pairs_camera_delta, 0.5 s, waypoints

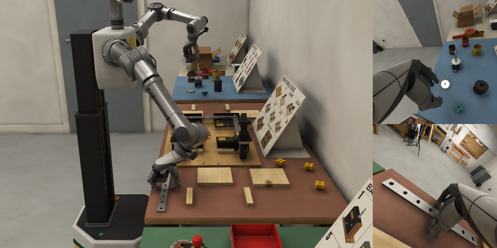R -76 233 1426, 1 94 33, -100 0 3, 20, tips 15 25 122, 18 76 124, 7 47 80, -11 43 71. L 55 -404 2503, 30 89 35, 60 11 -80, 36, tips 14 -24 134, 25 -77 135, 6 -77 135, -11 -77 131. Base. Camera 1508, -2 -95 -33

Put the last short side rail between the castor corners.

R: position x=+0 y=+4 z=+1 rotation rx=-0.3 ry=+0.2 rz=-0.7 grip=-1 thumb thumb_x=+0 thumb_y=+1 thumb_z=+0 index index_x=-1 index_y=+0 index_z=+0 middle middle_x=+0 middle_y=+0 middle_z=+0 ring ring_x=-1 ring_y=+0 ring_z=+0 | L: position x=-1 y=+0 z=+1 rotation rx=-0.2 ry=+0.0 rz=+0.0 grip=-1 thumb thumb_x=+0 thumb_y=+1 thumb_z=+0 middle middle_x=+0 middle_y=+1 middle_z=+0 ring ring_x=+0 ring_y=+0 ring_z=+0 | base forward=+0 left=-1 turn_left=+0.0
